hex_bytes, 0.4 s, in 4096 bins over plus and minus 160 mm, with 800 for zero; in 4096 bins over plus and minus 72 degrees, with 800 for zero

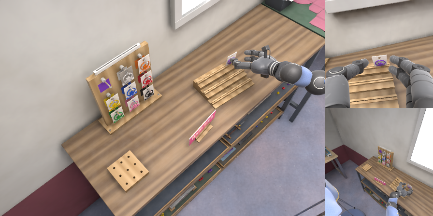R 304 927 862, -49 46 74, 87 17 46, 56, tips 0 -40 177, 15 38 178, -15 38 178. Base. Camera 1069, -4 83 55, 100 5 0

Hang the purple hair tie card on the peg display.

77F81593E7FD7F18009BE8007E9800800820800800817800800800800
